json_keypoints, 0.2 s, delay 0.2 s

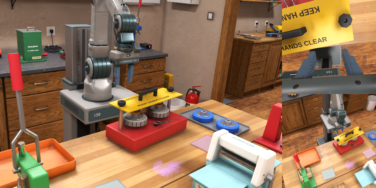R 402 -85 246, 1 0 -100, 0 -100 0, 50. Base. Camera 1342 -757 599, -73 60 -33, 61 79 7
{"arm": {"points": [401.0, -84.5, 366.4, 401.9, -49.8, 246.3, 401.9, -119.8, 246.5]}, "base": [0.0, 0.0, 0.000]}

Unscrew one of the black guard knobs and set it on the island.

{"arm": {"points": [400.4, -86.3, 367.2, 401.5, -51.5, 247.2, 401.5, -121.4, 247.3]}, "base": [5.5, 0.1, 0.024]}
